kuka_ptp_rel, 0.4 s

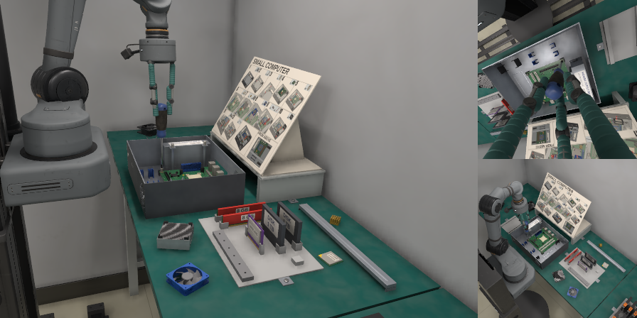R joints -87 64 5 113 -28 77 -16, 326 232 209, 0 -12 -99, -34 94 -11, 36. Torso joints 717. Base. Camera 102 -894 491, 37 86 -35, 93 -37 5

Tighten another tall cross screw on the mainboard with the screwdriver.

PTP_REL {A1 1.78, A2 2.68, A3 3.87, A4 -4.68, A5 2.56, A6 5.67, A7 40.33}
GRIP(0.2)
